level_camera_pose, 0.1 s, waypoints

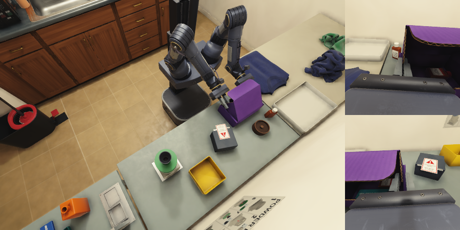R 323 839 480, 53 36 -77, -81 -3 -58, 16. L 510 858 585, 51 17 -84, -86 3 -52, 2. Base. Camera 956, -1 89 45, 100 1 0
R581710370553536423419497442016 L627714396551517416414503448002 B500500500

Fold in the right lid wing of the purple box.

R576707377 L627714396551519416414503449004
